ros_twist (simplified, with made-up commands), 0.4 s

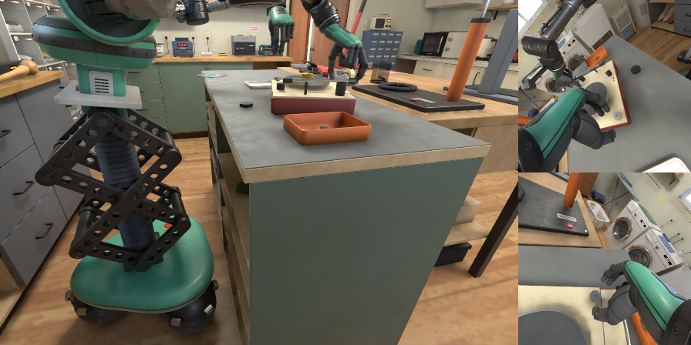R 620 -282 956, 0 0 -100, 57 -82 0, 51, tips 15 14 124, 23 80 125, 6 80 125, -10 40 66, -22 39 60. L 546 7 1016, 0 4 -100, 19 98 4, 35, tips 15 -21 125, 24 -72 126, 6 -72 125, -10 -40 66, -22 -39 59. Base. Camera 72 -900 1057, 37 80 -47, 91 -41 1

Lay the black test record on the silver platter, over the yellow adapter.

right_twist: {linear: {x: -0.018, y: -0.021, z: 0.050}, angular: {x: 0.00, y: 0.00, z: 0.11}}
right_gripper: {position: 0.051}
right_thumb: {thumb_x: 0.000, thumb_y: 0.000, thumb_z: 0.000}
right_index: {index_x: 0.000, index_y: 0.000, index_z: 0.000}
right_middle: {middle_x: 0.000, middle_y: 0.000, middle_z: 0.000}
right_ring: {ring_x: 0.000, ring_y: 0.000, ring_z: 0.000}
right_little: {little_x: 0.000, little_y: 0.000, little_z: 0.000}
left_twist: {linear: {x: 0.010, y: 0.088, z: 0.014}, angular: {x: 0.09, y: 0.00, z: 1.27}}
left_gripper: {position: 0.036}
left_thumb: {thumb_x: 0.000, thumb_y: 0.000, thumb_z: 0.000}
left_index: {index_x: 0.000, index_y: 0.000, index_z: 0.000}
left_middle: {middle_x: 0.000, middle_y: 0.000, middle_z: 0.000}
left_ring: {ring_x: 0.000, ring_y: 0.000, ring_z: 0.000}
left_little: {little_x: 0.000, little_y: 0.000, little_z: 0.000}
cmd_vel: {linear: {x: 0.000, y: 0.000}, angular: {z: 0.000}}
